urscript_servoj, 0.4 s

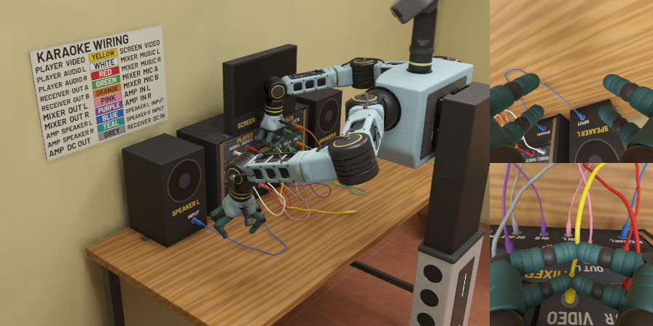R joints 83 -1 -93 55 83 -82 -37, 546 33 213, 6 1 -100, -6 100 0, 0, tips 19 0 109, 19 10 108, -19 7 109, -19 -7 110. L joints 85 123 -106 120 93 -57 -126, 289 485 193, 26 -15 -95, 50 86 0, 58, tips 19 37 119, 19 -37 119, -19 -37 119, -19 37 119. Torso joints 813. Base. Camera -654 1480 1015, 61 -67 -41, -74 -67 -1
servoj([1.4535, -0.0106, -1.6219, 0.9631, 1.4568, -1.4240, -0.6417]) # right
rq_move(255) # right
set_thumb([0.019, 0.000, 0.109]) # right
set_index([0.019, 0.010, 0.108]) # right
set_middle([-0.019, 0.007, 0.109]) # right
set_ring([-0.019, -0.007, 0.110]) # right
servoj([1.4872, 2.1404, -1.8475, 2.1013, 1.6170, -0.9919, -2.2040]) # left
rq_move(123) # left
set_thumb([0.019, 0.037, 0.119]) # left
set_index([0.019, -0.037, 0.119]) # left
set_middle([-0.019, -0.037, 0.119]) # left
set_ring([-0.019, 0.037, 0.119]) # left
set_torso([0.813])
set_base([0.000, 0.000, 0.0000])

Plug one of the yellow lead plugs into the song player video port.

servoj([1.4640, 0.0047, -1.6155, 0.9957, 1.4608, -1.4382, -0.6237]) # right
rq_move(190) # right
set_thumb([0.019, -0.024, 0.109]) # right
set_index([0.019, 0.025, 0.110]) # right
set_middle([-0.019, 0.025, 0.109]) # right
set_ring([-0.019, -0.025, 0.109]) # right
servoj([1.4871, 2.1405, -1.8471, 2.1021, 1.6165, -0.9922, -2.2031]) # left
